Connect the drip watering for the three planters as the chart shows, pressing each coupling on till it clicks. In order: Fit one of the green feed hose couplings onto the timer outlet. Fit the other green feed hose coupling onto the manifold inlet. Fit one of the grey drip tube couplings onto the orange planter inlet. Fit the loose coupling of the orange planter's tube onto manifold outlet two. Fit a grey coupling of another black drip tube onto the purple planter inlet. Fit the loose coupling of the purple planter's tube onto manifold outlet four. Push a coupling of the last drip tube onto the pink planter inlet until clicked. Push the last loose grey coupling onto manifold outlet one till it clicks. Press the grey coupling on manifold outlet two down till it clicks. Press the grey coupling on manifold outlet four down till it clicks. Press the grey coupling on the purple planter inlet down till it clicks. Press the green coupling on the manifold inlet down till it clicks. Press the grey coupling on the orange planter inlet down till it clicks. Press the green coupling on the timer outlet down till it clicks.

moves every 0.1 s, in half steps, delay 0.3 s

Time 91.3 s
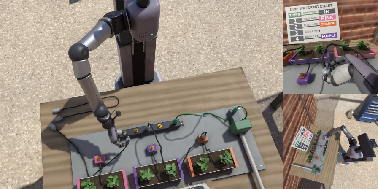C564 R487827348579560491481510402016t512524605i519552605m505552605r492536547e435745423

hold
hold
hold
hold
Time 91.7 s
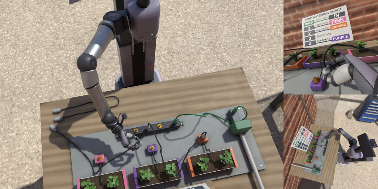C564 R500831346588547494493501400016t512524605i519552605m505552606r492536547e442756417

R503498501
R504498500t502523491i499489496m499489495
R521498499500500504500t503529487i499486494m499486493
R540498498499500509500t503530487i498485494
R560498494499500513500t503531487i497484494m499484493
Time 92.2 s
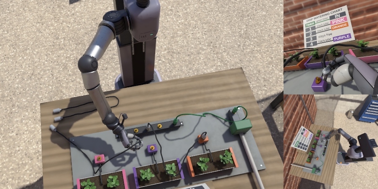C564 R501831346589545494493500400016t512524605i519552605m505552606r492536547e443758417

R573500494497500516500
R573506494497500516500
R562514496497500514500
R544518498
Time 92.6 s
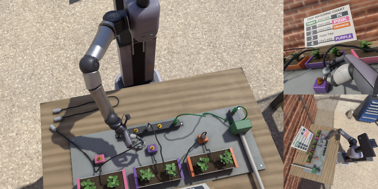C564 R505831345588548494493499400015t512524604i520552605m505552606r492536547e445758416

R525520499498500507500
R511522500
R503524501
R501526502500500500500
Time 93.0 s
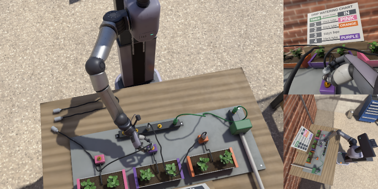C564 R515833344584554493494498400015t512524605i519552606m504551606r492536547e452758414

R501528504
R503528503
R503528503
R503526503
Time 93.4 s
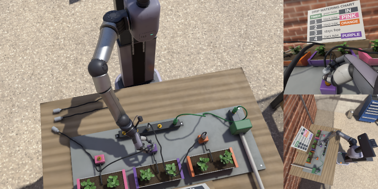C564 R516837344583555493493498400015t512524605i519552606m504551606r492536547e454761413

Rt499531486i498482493
hold
hold
R503520503t498535482i497480491m501485492
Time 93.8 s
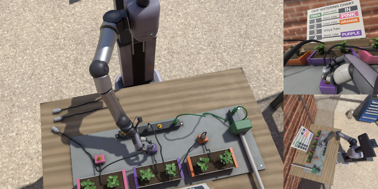C564 R516839344584554493493497400014t515524605i519553606m504550605r492536547e455764413

R503524503t499538479i497478490m500483491
R503524503t499539479i497478490
Rt499539478
Rt503540478m495481490
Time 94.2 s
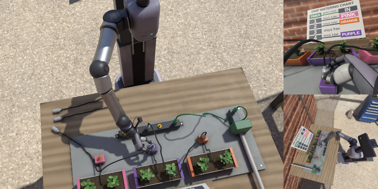C564 R515839344584554492493497400014t515524605i520552606m506550605r492536547e455764413

hold
hold
hold
hold
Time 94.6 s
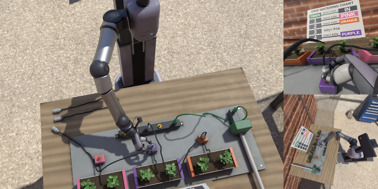C564 R515840344584554492493496400014t517524605i519552605m508551605r492536547e456765413

R503512503
R503504503
R503498501t499539478
R503492501
R503492501
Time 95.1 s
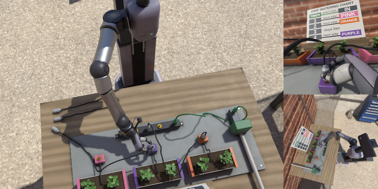C564 R515840343584554492493496400014t519525604i519552606m508550605r492536547e456765413

hold
hold
hold
R502496499
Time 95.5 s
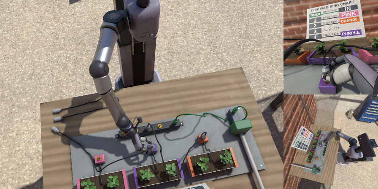C564 R515840343583555493494498400014t517524605i518552606m507550605r492536547e455763413

R502498499t500531486i499483494m497486493
R502500499t499511497i500494498m499495498
Rt500499500i499501500m501501500
Rt500498500i499502500m501503500
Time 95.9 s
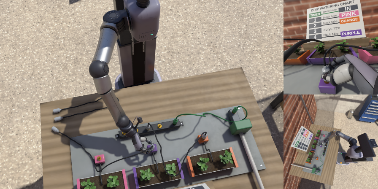C564 R515839343583555493494498400014t516524605i518552606m507550605r492536547e455763413

R503500501t500498500i499504500m501504500
Rt500498499i500504500m501505500
Rt498492499i500510500m500512500r500499504
Rt497492499i501508499m500510500
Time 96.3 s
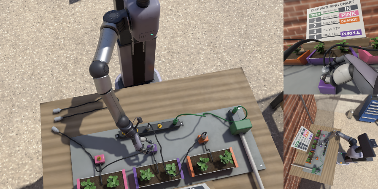C564 R515840343583555493494498400019t517521605i518554606m507552605r492536547e455763413

Rt497495500r500499505
Rt498500500m499502500r500499504
Ri501500500m498500500r500499504
hold
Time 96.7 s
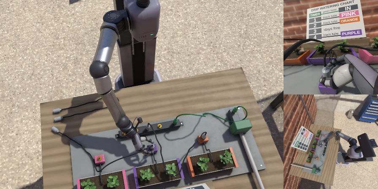C564 R515840343583555493494498400037t514514604i519563605m507563605r492535551e455763413

hold
R478484504
R453470507501500504500
R420456513504504511500
R396450518509506522500
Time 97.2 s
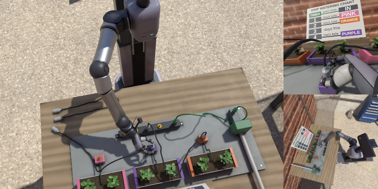C564 R515840343583555493494498400036t513514604i520563605m505564605r492534555e455763413

R377450525510510532500
R366454530513512540500
R360462532514514544500
R356470533515514546500
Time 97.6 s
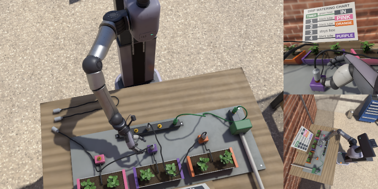C564 R503834344579560493492499400036t513515604i520563605m505564605r492534555e448757415

R356476533516514547500
R355480534516514547500
R355484534516514547500
R355488534516516547500
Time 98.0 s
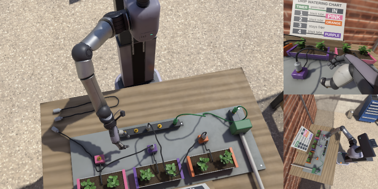C564 R482829349564577493484504401036t513515604i520563605m505564605r492534555e439743422

R355494534516516547500
R355496534516516547500
R354500532516516547500
R354502532516514547500
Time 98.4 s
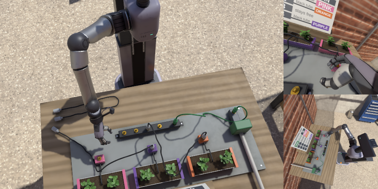C564 R459828354543590496476507403036t513515604i520563605m505564605r492534555e436733427

R355506534516514547500e525488493
R356510533516514547500
R357516535516516547500
R358520532516516547500
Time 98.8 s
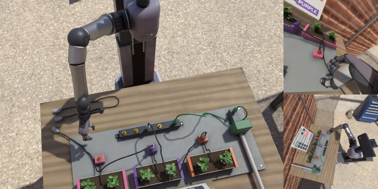C564 R437828359520598501466508406036t513515604i520563605m505564605r492534555e437728430

R360526532516516547500
R362532531516514547500
R368540531516514547500
R380548528514512544500
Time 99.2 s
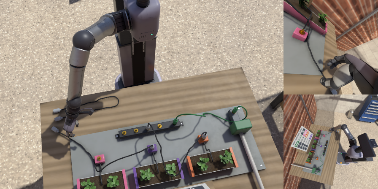C564 R414831364497600509457507410036t513515604i520563605m505564605r492534555e443728427

R406556523512512538500
R432558517510508532500
R461544510507506523500
R481526505
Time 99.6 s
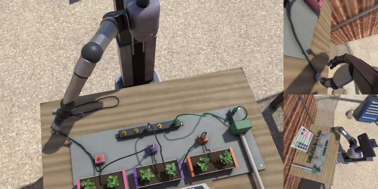C564 R393838369475595518449503414036t513515604i520563605m505564605r492534555e451738419

hold
hold
hold
hold
